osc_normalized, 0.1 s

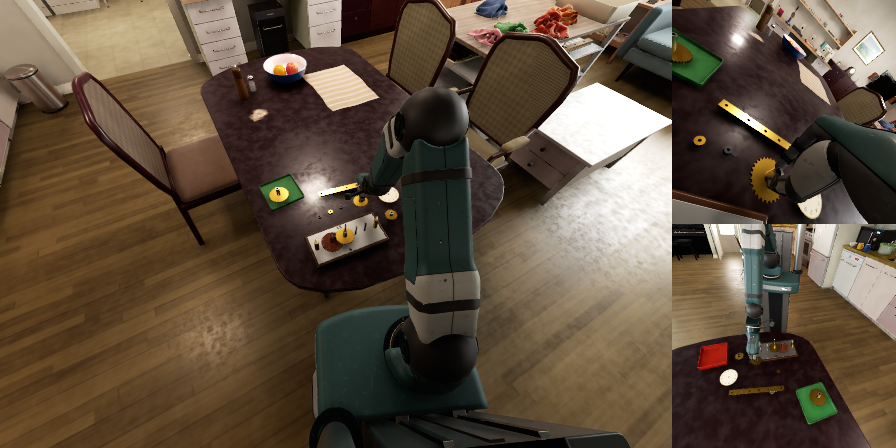R 609 27 107, 2 0 -100, 100 2 2, 3, tips 16 34 124, 16 58 125, 7 45 62. Base. Camera 10 168 863, 54 -4 -84, -8 -100 0

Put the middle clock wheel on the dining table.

[0.065, -0.018, -0.056, -0.001, 0.000, -0.015, 0.99, 0.000, 0.000, 0.000, 0.000, 0.000, 0.000, 0.000, 0.000, 0.000, 0.000, 0.000, 0.000]
